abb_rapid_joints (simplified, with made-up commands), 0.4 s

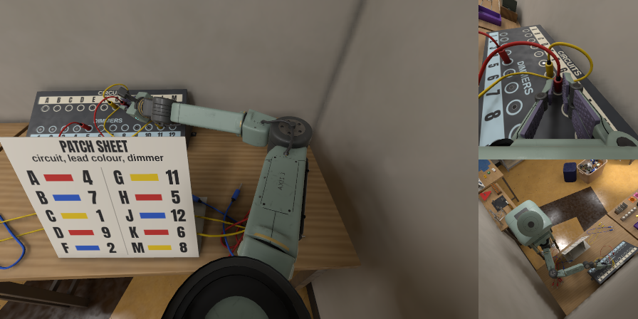R joints 27 93 -90 98 -139 23 26, 853 387 960, 58 77 -24, 77 -44 47, 15. Torso joints 582. Base. Head -2 47. Camera 233 -4 1312, 68 -2 -73, -4 -100 0
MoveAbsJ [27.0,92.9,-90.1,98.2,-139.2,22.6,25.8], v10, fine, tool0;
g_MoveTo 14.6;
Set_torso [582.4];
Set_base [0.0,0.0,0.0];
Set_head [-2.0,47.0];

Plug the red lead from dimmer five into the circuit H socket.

MoveAbsJ [26.6,94.6,-90.3,98.4,-137.2,24.6,25.8], v20, fine, tool0;
g_MoveTo 27.8;
